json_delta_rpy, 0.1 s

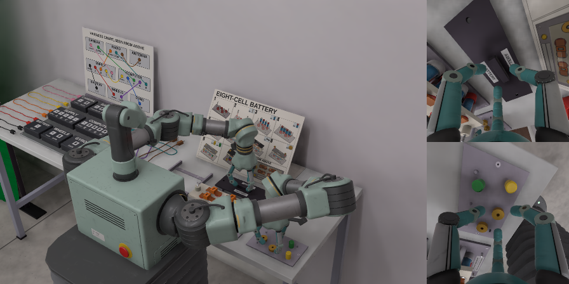R 394 -253 41, 0 0 -100, -99 17 0, 52, tips 0 -34 146, 29 17 146, -29 17 146. L 592 -9 55, 0 0 -100, 100 0 0, 49, tips 0 32 147, 28 -16 146, -28 -16 147. Base. Camera -717 -860 1263, 67 51 -55, 59 -81 -3

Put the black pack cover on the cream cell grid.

{"right": {"position": {"x": 0.1, "y": 0.3, "z": 0.1}}, "left": {"position": {"x": 0.1, "y": 0.4, "z": -0.1}, "grip": 0.35}}
